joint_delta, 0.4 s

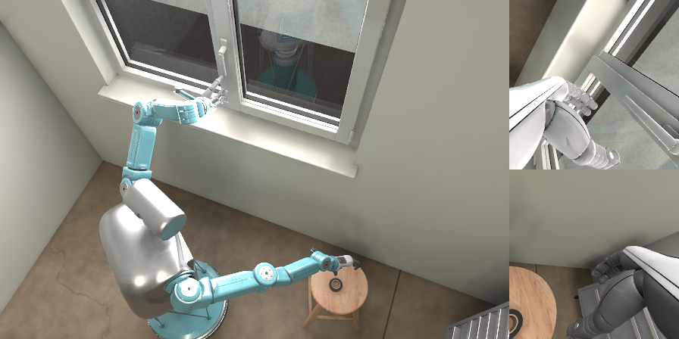R joints 76 16 -87 14 -129 29 -149, 729 -384 722, 6 -25 -97, 98 -17 11, 77, tips 15 1 125, 21 93 125, 4 92 126. L joints 147 37 -84 88 -112 110 60, 545 307 1405, 89 44 9, -5 -10 99, 70, tips 15 -4 124, 21 -90 125, 4 -89 125. Torso joints 240. Camera 201 -658 2596, 20 44 -88, 87 -49 -5

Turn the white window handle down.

done
